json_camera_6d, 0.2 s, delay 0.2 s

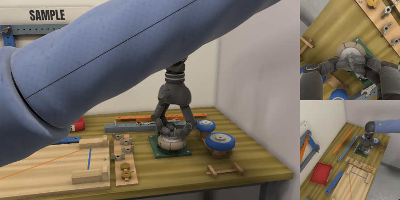R 79 112 862, 1 96 29, -78 -17 60, 13, tips 0 -17 158, 15 17 159, -15 20 159. Base. Camera 434, -2 -95 -30
{"arm": {"position": [0.079, 0.112, 0.862], "rotation": [-0.624, 0.238, -0.744, -0.781, -0.174, 0.600], "gripper": 0.013, "thumb": [0.000, -0.017, 0.158], "index": [0.015, 0.017, 0.159], "middle": [-0.015, 0.020, 0.159]}, "base": [0.000, 0.000, 0.000]}

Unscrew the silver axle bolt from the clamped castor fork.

{"arm": {"position": [0.081, 0.114, 0.856], "rotation": [-0.994, 0.048, -0.099, -0.109, -0.289, 0.951], "gripper": 0.012, "thumb": [0.000, -0.018, 0.158], "index": [0.015, 0.017, 0.160], "middle": [-0.015, 0.018, 0.160]}, "base": [0.000, 0.000, 0.000]}
